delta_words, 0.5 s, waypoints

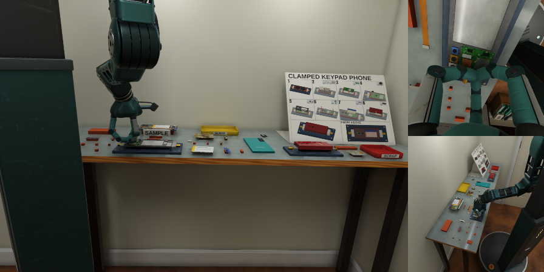R -249 268 830, 0 100 0, -25 0 -97, 0, tips 0 -5 136, 6 3 136, -6 3 136. Base. Camera 296, 1 28 96, 100 -3 0

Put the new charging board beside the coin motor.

R right 169 up 18 away 9 cw 34 open 15t500490500i509505500m492505500 B500500500
